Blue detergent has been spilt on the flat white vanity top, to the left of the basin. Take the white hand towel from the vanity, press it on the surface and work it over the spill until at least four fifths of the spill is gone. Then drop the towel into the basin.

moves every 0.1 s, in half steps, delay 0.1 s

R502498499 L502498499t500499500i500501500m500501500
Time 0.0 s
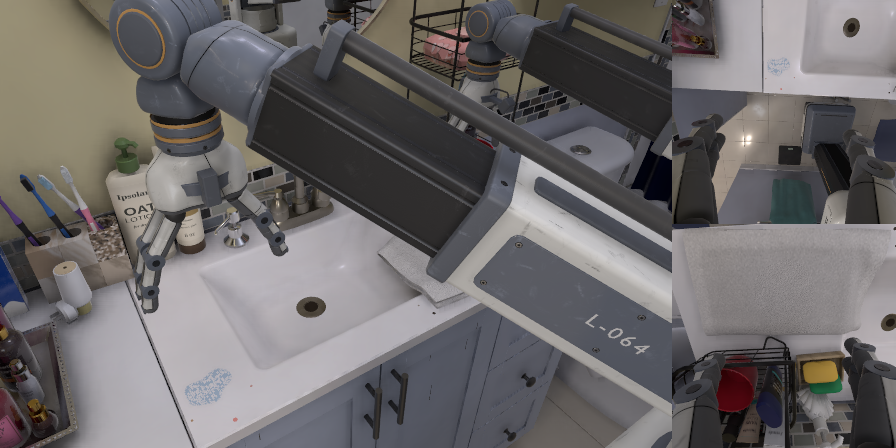C535 R567614474500600500415500447126t500425646i512574647m488574647e581558454 L468588351501600500585499553126t500575645i512426647m488426647e489536342

R514498497 L513500509t500491500i500509500m500509500
R536498495 L529506526t500488500i500512500m500512500
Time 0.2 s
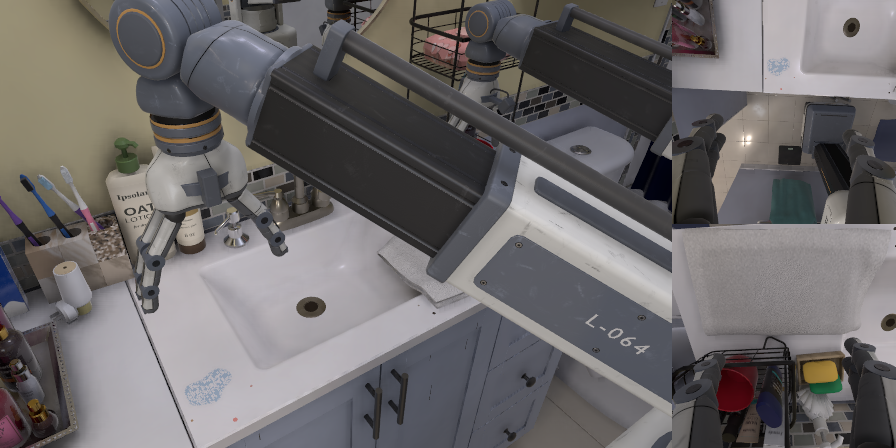C535 R567614474500600500415500447126t500425646i512574647m488574647e581558454 L468588351501600500585499553126t500574646i512427647m488427647e489536342

R563496497 L549512544t500489500i500511500m500511500
R583496500 L563518558t500492500i500511500m500511500
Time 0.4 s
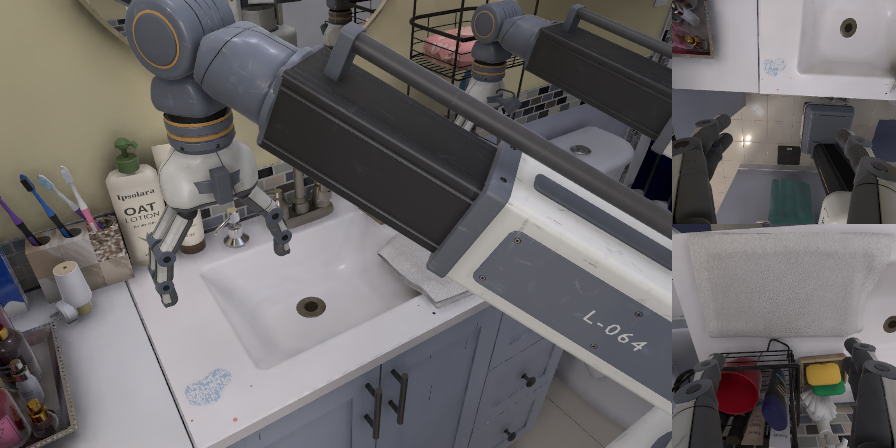C535 R571614474500600500415500447126t500425646i512574647m488574647e584558454 L471589354501600499585499553112t500565646i512436647m488436647e491536344

R596496507 L573520568t500493500i500511500m500511500
R604498515 L581522575t500494500i500511500m500511500
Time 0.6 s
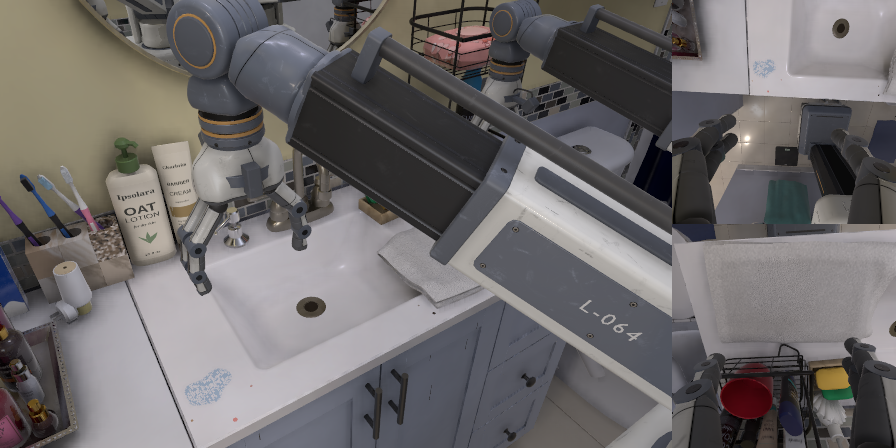C535 R580614474500600500415500447126t500425646i512574647m488574647e591558453 L478591360501600499585500553102t500561646i512442647m488442647e497538348

R607498524 L586524582t500494500i500511500m500511500
R606498532 L586526582t500494500i500504500m500504500
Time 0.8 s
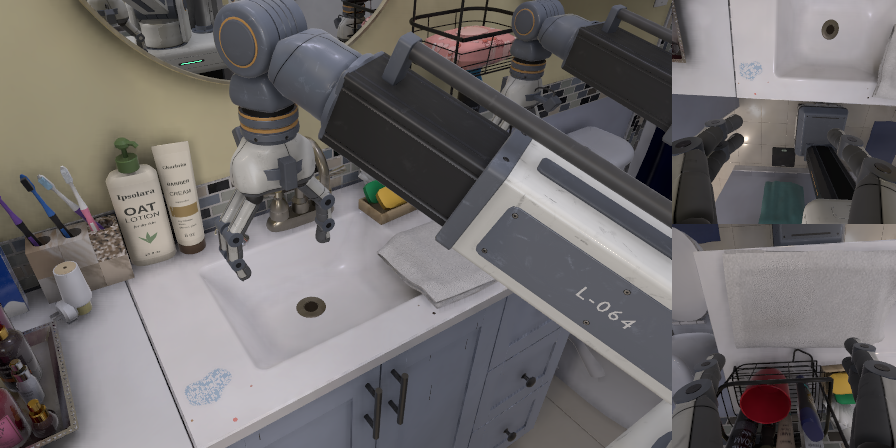C535 R590614476500600500415500447126t500425646i512574647m488574647e600558453 L486594368501600499585500553091t500557646i512449647m488449647e503540354

R604496537 L586526582t500493500i500504500m500504500
R601496540 L586524582t500492500i500503500m500503500
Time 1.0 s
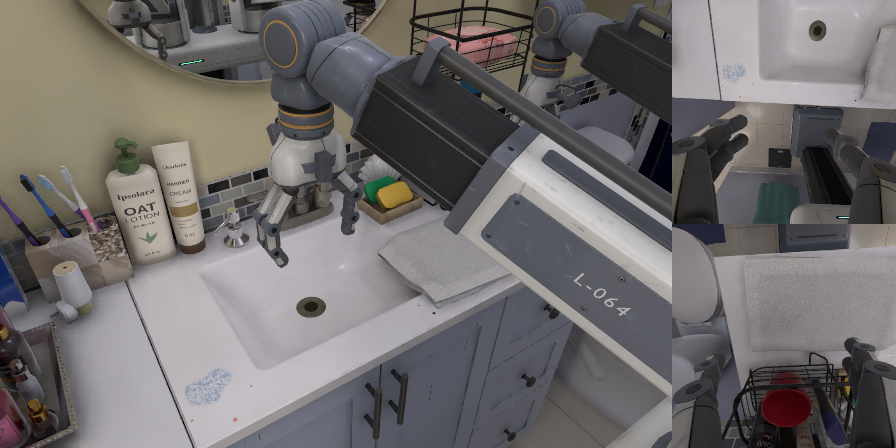C535 R600614479499600500415500447126t500425646i512574647m488574647e608558456 L495596376501600499585500553084t500553646i512452647m488452647e511543360

R591496539 L586524582t500498500i500505500m500505500
R580498533 L585524580t500483499i500517499m500517499
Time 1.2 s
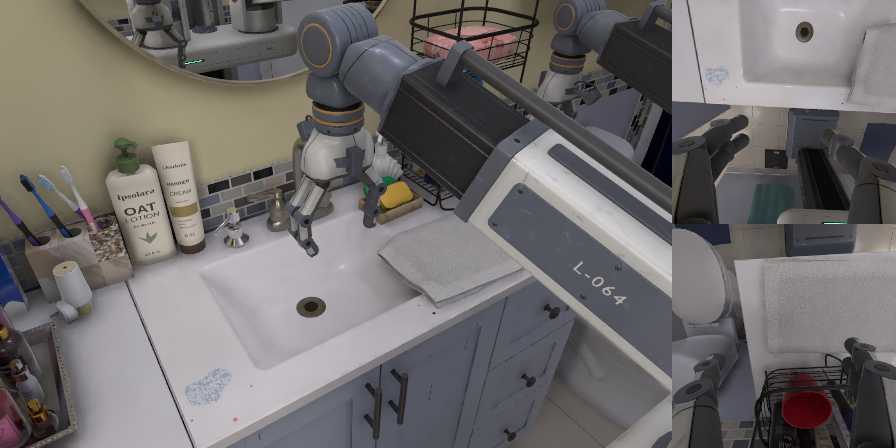C535 R610614483499600500415500447126t500425646i512574647m488574647e617558459 L503599384500600499585500553078t500549646i512454647m488454647e518545367

R562498525 L585526580t500498500i500501500m500501500
R546498519 L585526580t500487498i500508499m500508499
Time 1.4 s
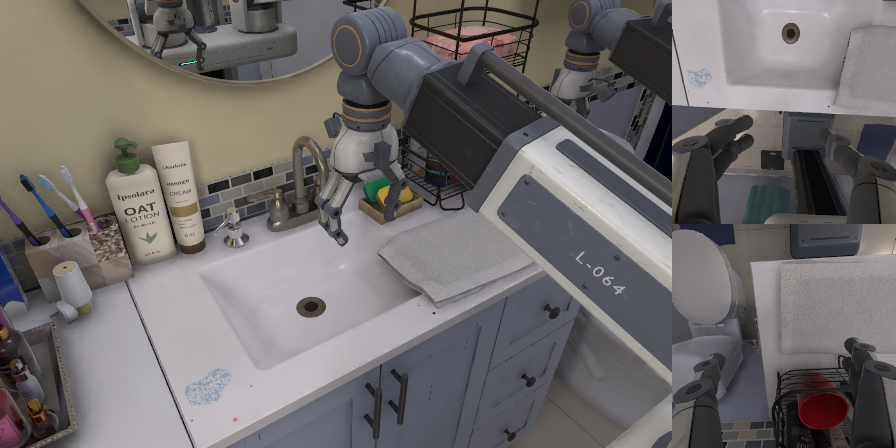C535 R619614487500600500415500447126t500425646i512574647m488574647e626558463 L514603394500600499585500553061t500541646i512463647m488463647e529549376

R528498511 L585524583504500498500t500505500i500492500m500492500
L584524581t500505500
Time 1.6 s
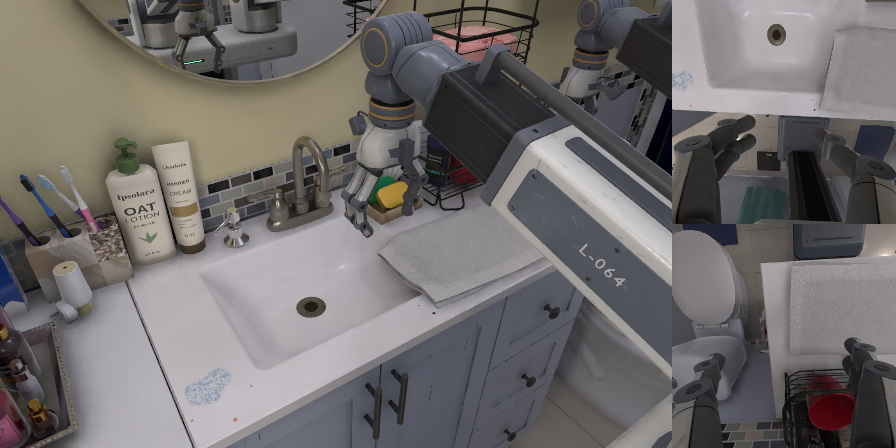C535 R622614489500600500415500447126t500425646i512574647m488574647e628558464 L520605401500600499585501553060t500539645i512462646m488462646e532550380

L585524580
L585524580
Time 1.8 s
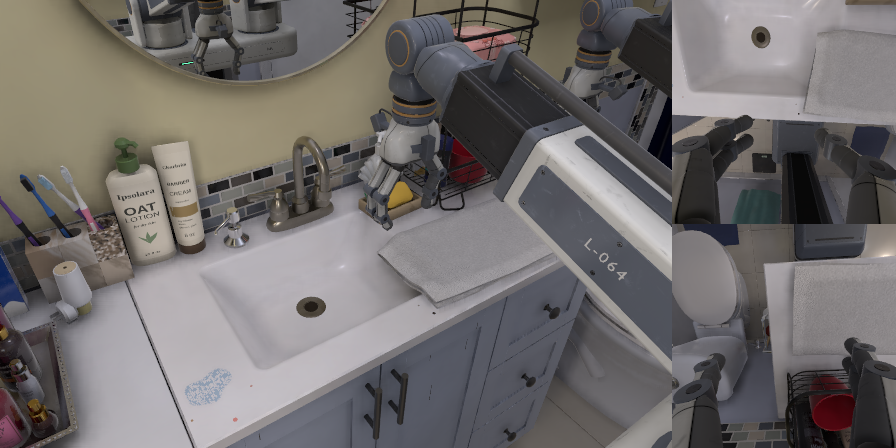C535 R623614489500600500415500447126t500425646i512574647m488574647e629558465 L529607409501600499585500553070t500544646i512457647m488457647e538552386

L586524582
L585526580
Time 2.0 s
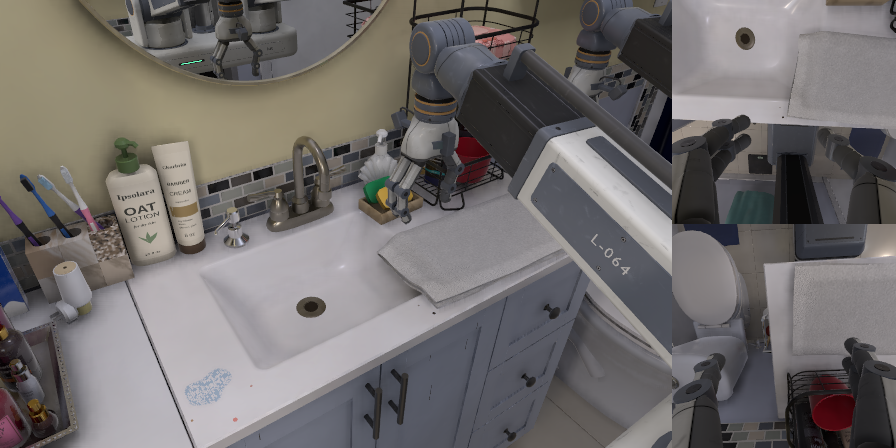C535 R623614489500600500415500447126t500425646i512574647m488574647e629558465 L537610417501600499585500553073t500546646i512455647m488455647e545554393

R502496499 L585528580
L583530579
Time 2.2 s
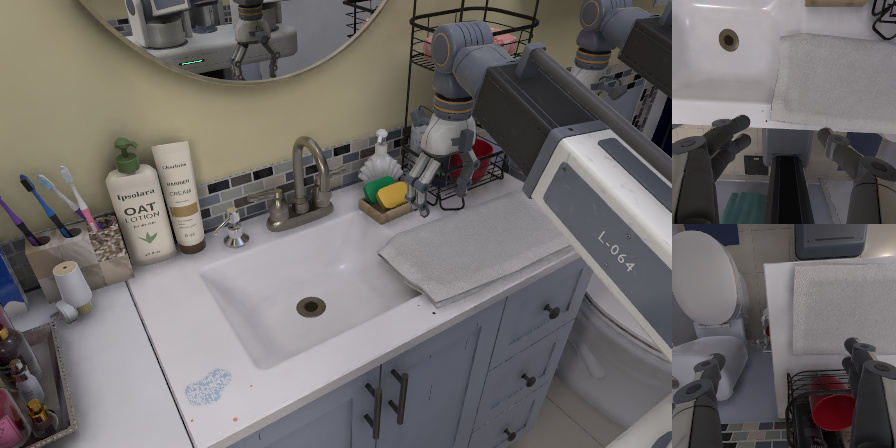C535 R623614489500600500415500447126t500425646i512574647m488574647e629558465 L548614427500600499585500553074t500546646i512455647m488455647e555557404

L583536579
L581542575
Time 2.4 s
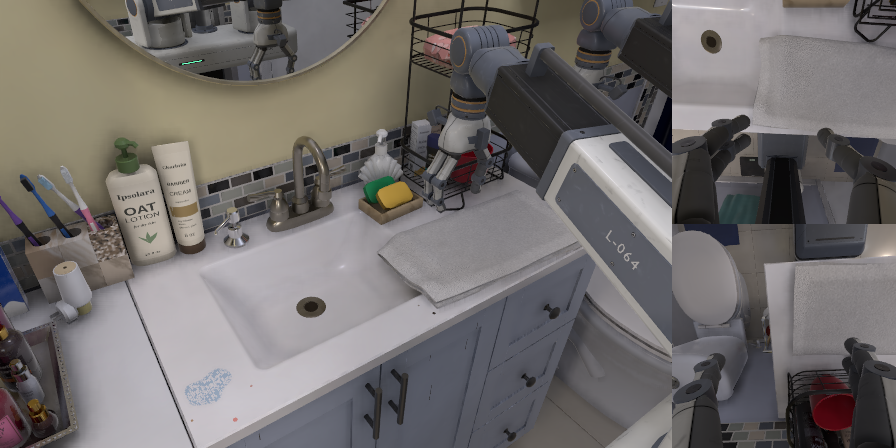C535 R623614489500600500415500447126t500425646i512574647m488574647e629558465 L554616433500600499585500553074t500546646i512455647m488455647e558559408

L577552573
L572560567
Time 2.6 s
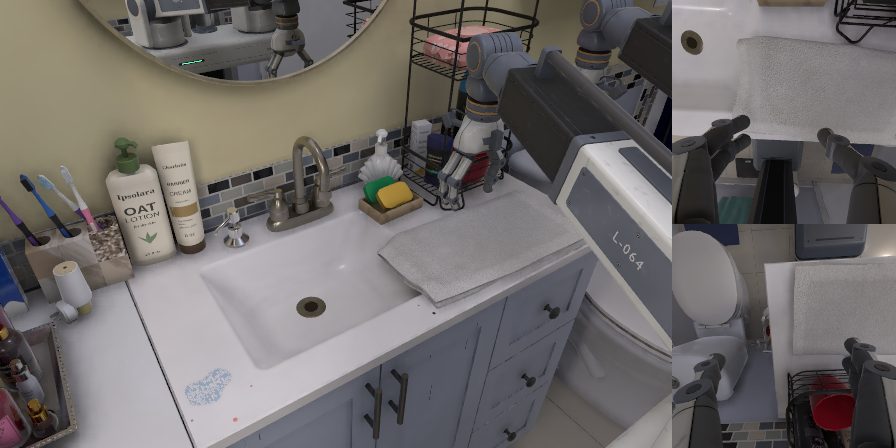C535 R623614489500600500415500447126t500425646i512574647m488574647e629558465 L564623443500600499585500553074t500546646i512455647m488455647e568564419

L561564559
L550560546
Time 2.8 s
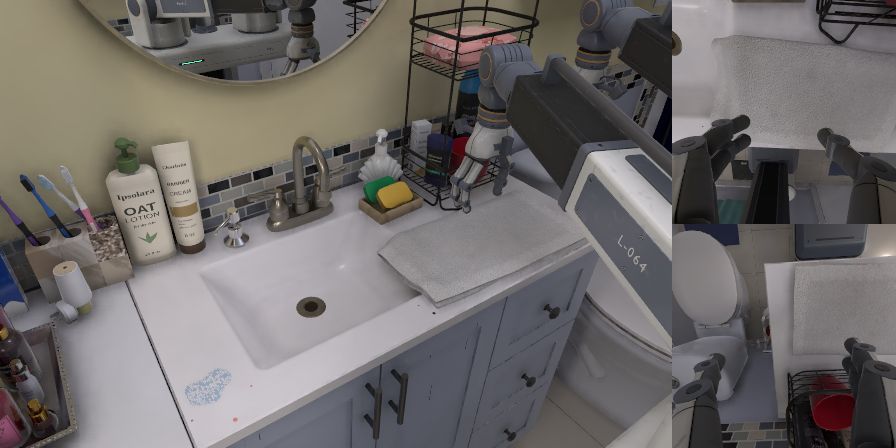C535 R623614489500600500415500447126t500425646i512574647m488574647e629558465 L571630449500600499585500553074t500546646i512455647m488455647e573570425

L534550532
L523538520
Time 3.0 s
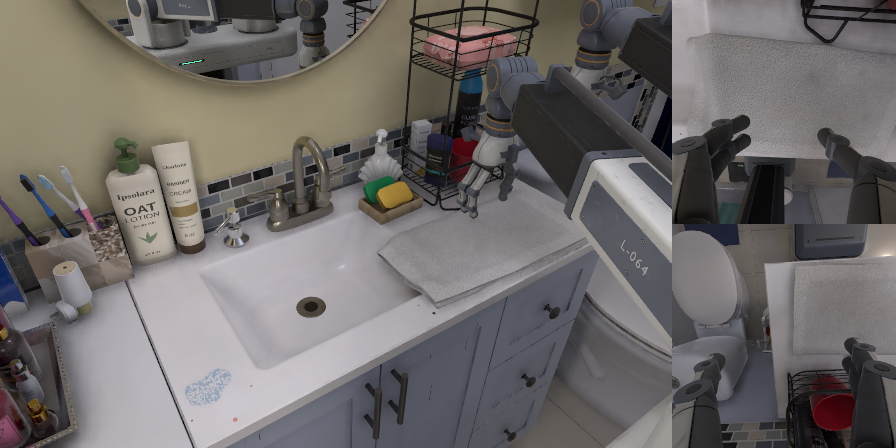C535 R623614489500600500415500447126t500425646i512574647m488574647e629558465 L575635453500600499585500553074t500546646i512455647m488455647e576574428

L514524511
hold
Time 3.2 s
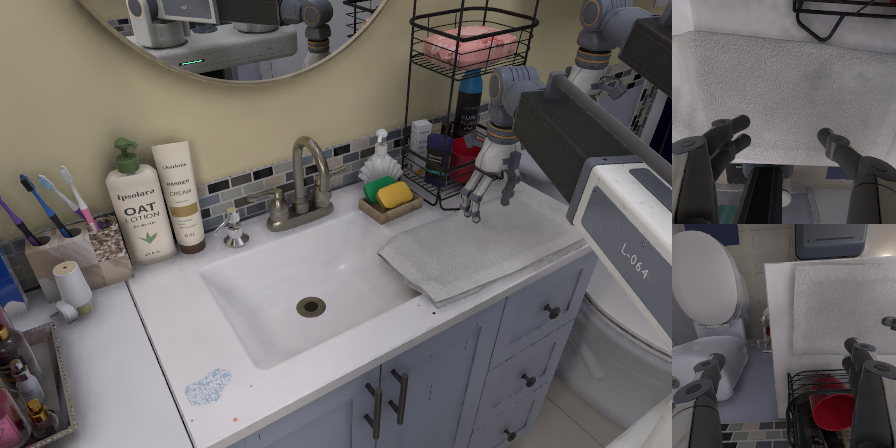C535 R623614489500600500415500447126t500425646i512574647m488574647e629558465 L576638454500600499585500553074t500546646i512455647m488455647e577576429

hold
hold
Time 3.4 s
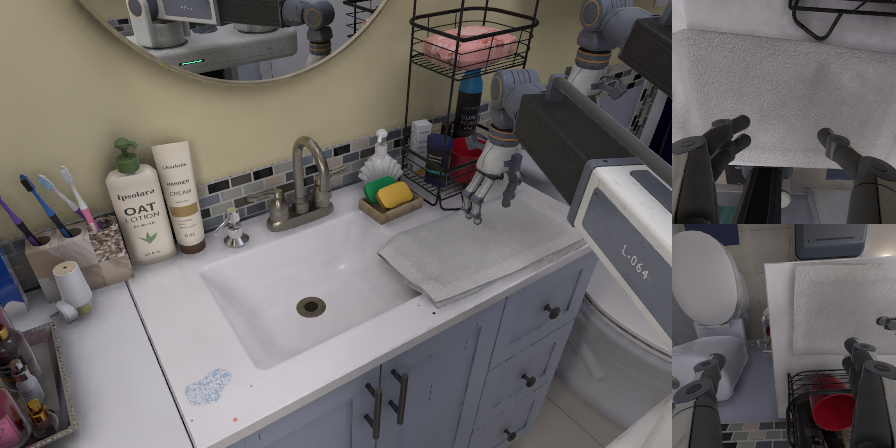C535 R623614489500600500415500447126t500425646i512574647m488574647e629558465 L577639454501600500585500553074t500546646i512455647m488455647e578577430

hold
L499498498501500502500
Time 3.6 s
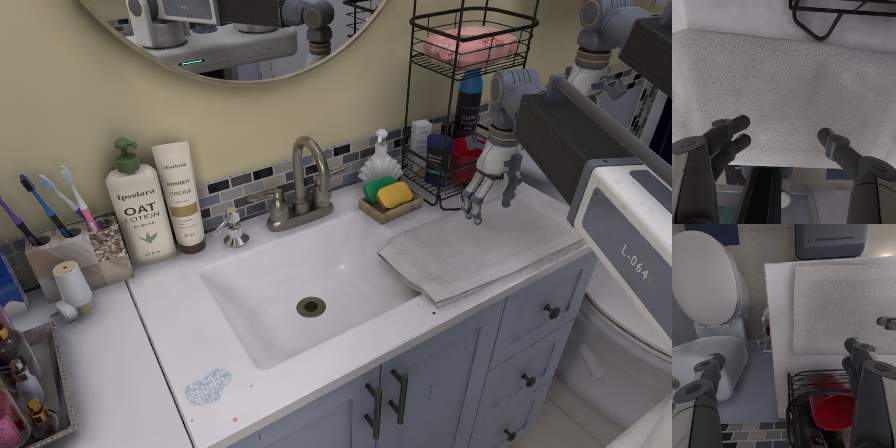C535 R623614489500600500415500447126t500425646i512574647m488574647e629558465 L577639454501600500585500553074t500546646i512455647m488455647e578577429

R500496496 L498496496
R500494496 L500494496
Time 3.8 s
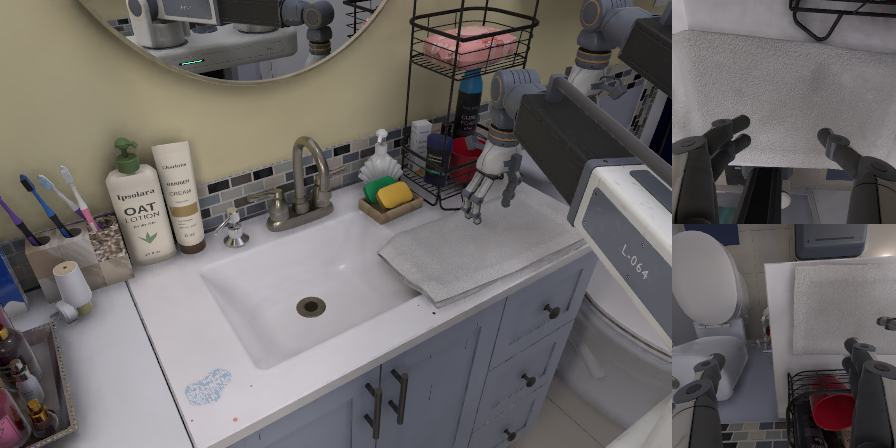C535 R623614489500600500415500447126t500425646i512574647m488574647e629558465 L576639454500600500585500553074t500546646i512455647m488455647e578577429

hold
hold
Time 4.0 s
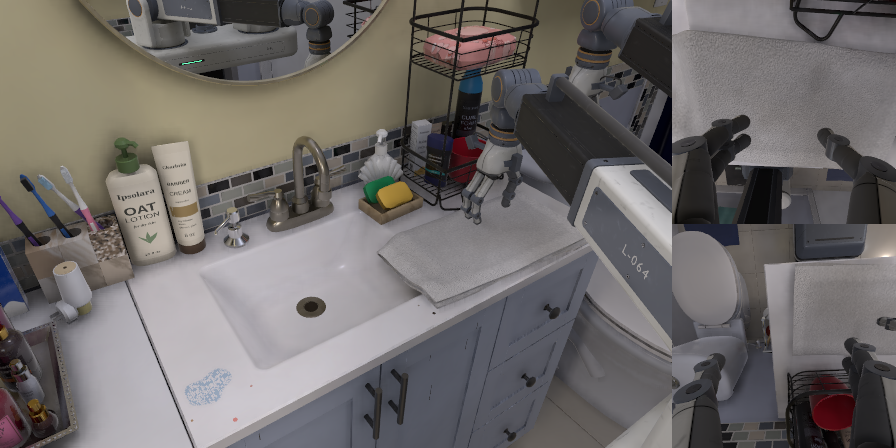C535 R623614489500600500415500447126t500425646i512574647m488574647e629558464 L576638454500600500585500553074t500546646i512455647m488455647e578577429

hold
L499512498
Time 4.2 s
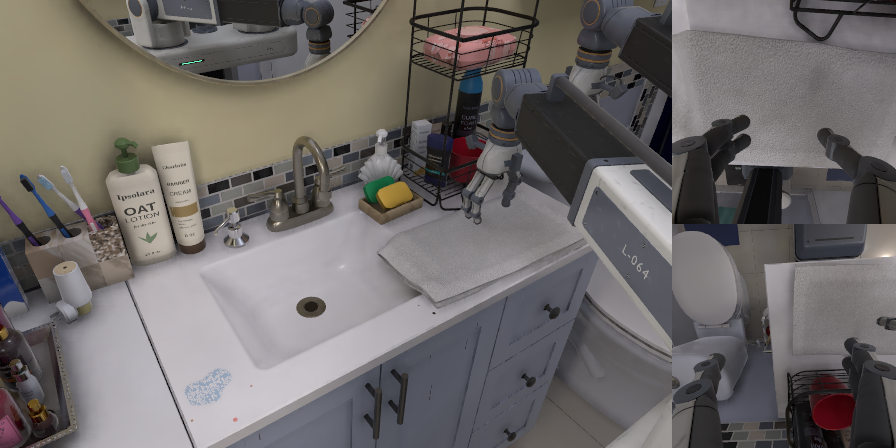C535 R623614489500600500415500447126t500425646i512574647m488574647e629558464 L576638454500600500585500553074t500546646i512455647m488455647e578577429

L499528498
L499546498
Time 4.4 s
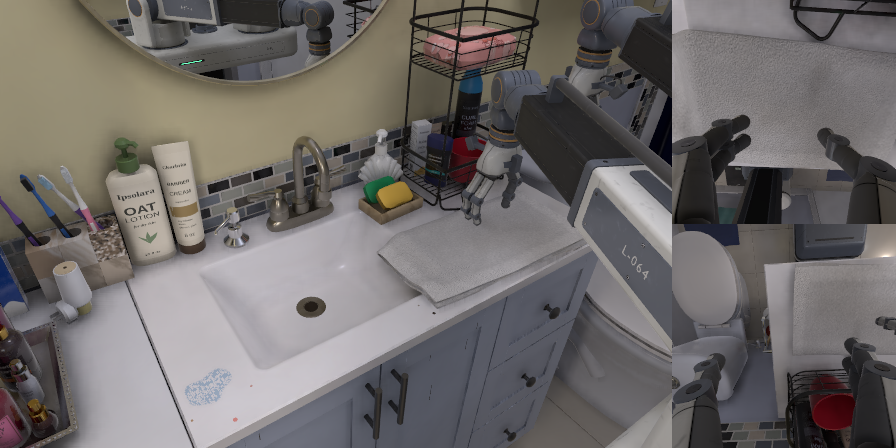C535 R623614489500600500415500447126t500425646i512574647m488574647e629558464 L576640454500600500585500553074t500546646i512455647m488455647e578578429

L499554498
L501552497
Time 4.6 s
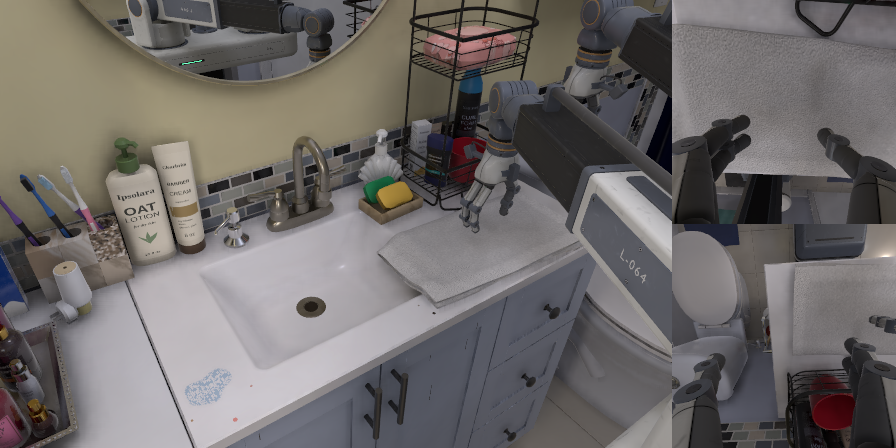C535 R623614489500600500415500447126t500425646i512574647m488574647e629558464 L576645454500600500585500553074t500546646i512455647m488455647e578581429

L501542497
L501530497
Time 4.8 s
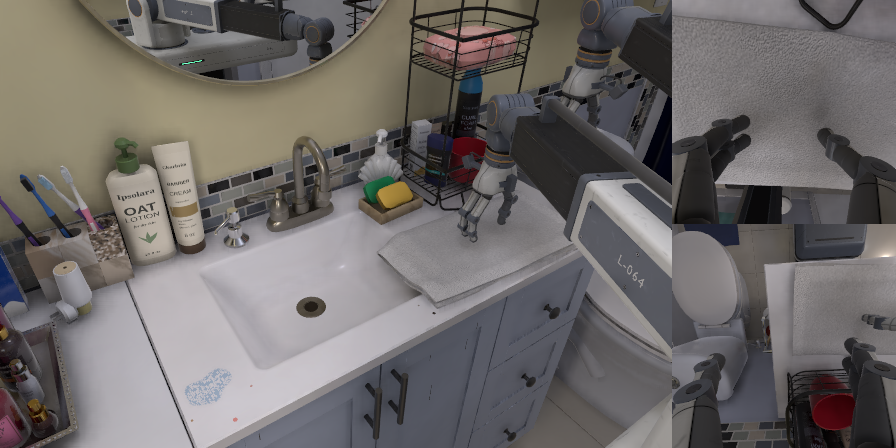C535 R623614489500600500415500447126t500425646i512574647m488574647e629558464 L576650454500600500585500553074t500546646i512455647m488455647e578586429

L499518498
L499508498
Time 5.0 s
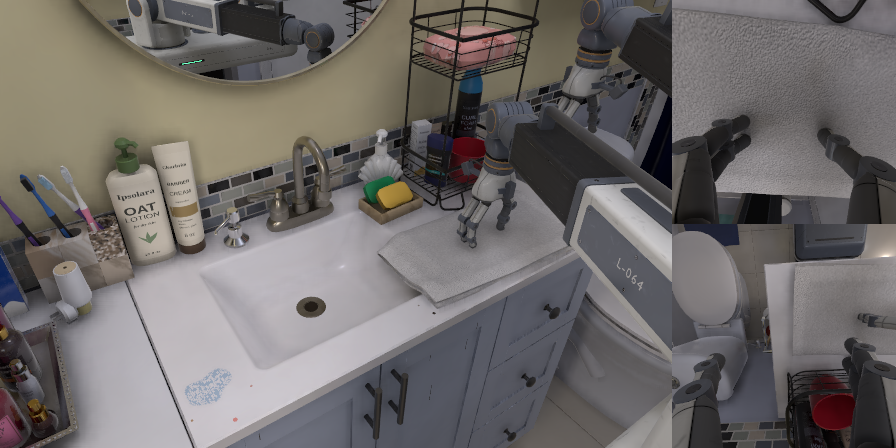C535 R623614489500600500415500447126t500425646i512574647m488574647e629558464 L576653454500600500585500553074t500546646i512455647m488455647e578589429

hold
hold
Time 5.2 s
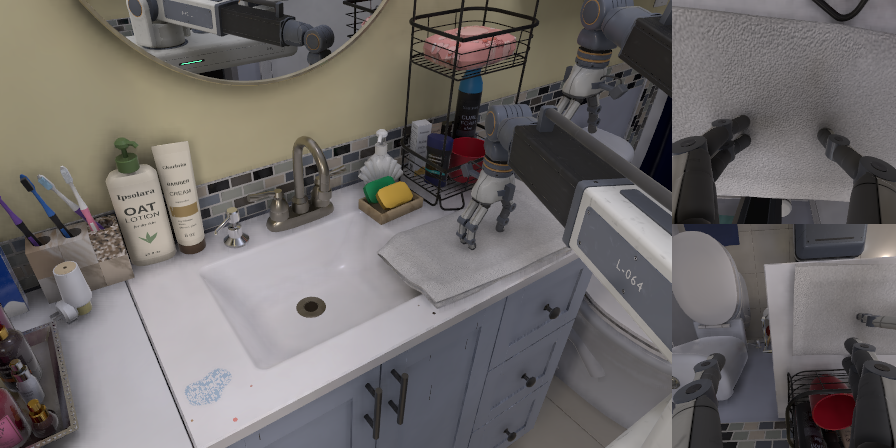C535 R623614489500600500415500447126t500425646i512574647m488574647e629558464 L576654454500600500585500553074t500546646i512455647m488455647e578590429

hold
L501506497
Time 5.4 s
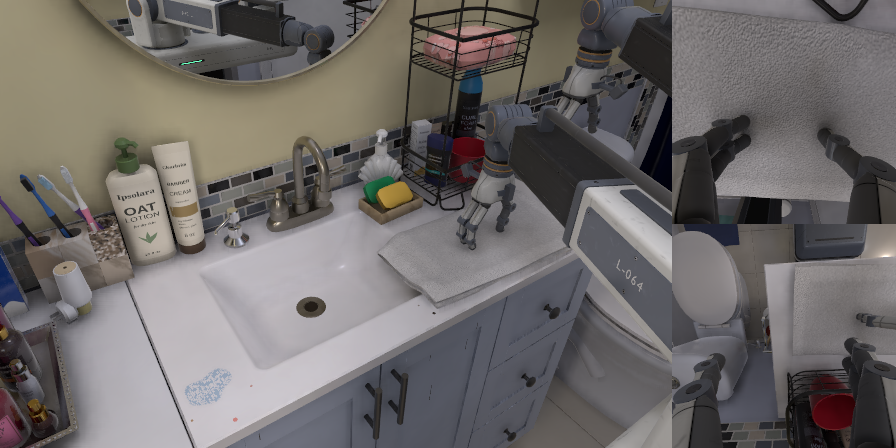C535 R623614489500600500415500447126t500425646i512574647m488574647e629558464 L576654454500600500585500553074t500546646i512455647m488455647e578590429

L501512497
hold
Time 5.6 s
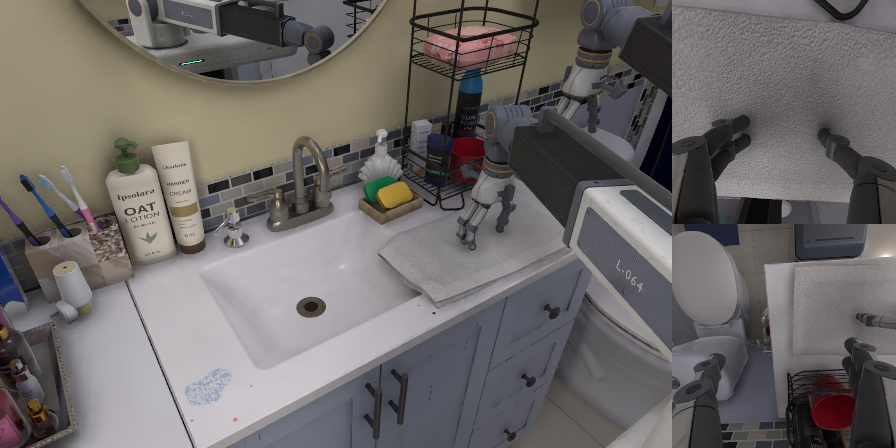C535 R623614489500600500415500447126t500425646i512574647m488574647e629558464 L576655454500600500585500553074t500546646i512455646m488455646e578591429

R499498498
hold
